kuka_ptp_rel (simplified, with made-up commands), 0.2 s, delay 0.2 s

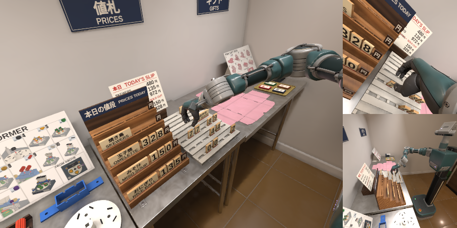R joints 85 47 -97 117 38 -72 81, 558 -96 112, 12 -1 -99, 99 0 12, 21, tips 15 29 124, 24 65 126, 6 65 126, -10 40 66, -22 39 59. Torso joints 695. Base. Camera 152 292 519, 68 -49 -54, -63 -77 -9

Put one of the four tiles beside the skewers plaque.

PTP_REL {A1 -2.24, A2 6.19, A3 -1.41, A4 0.73, A5 -2.86, A6 5.29, A7 -1.52}
GRIP(21.7)
